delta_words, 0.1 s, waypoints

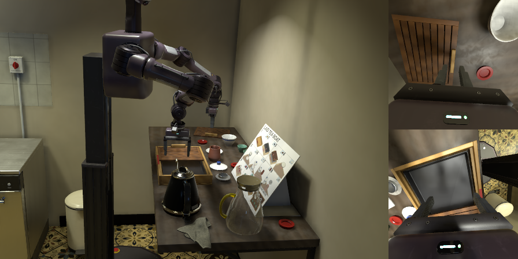R -46 674 1686, 1 100 0, -100 1 5, 98. L 153 707 2279, 1 100 0, -15 0 -99, 28. Base. Camera 1640, 2 31 95, 100 -6 0

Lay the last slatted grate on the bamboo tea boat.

R away 1 tipaway 0 L left 2 down 56 away 2 B500501500
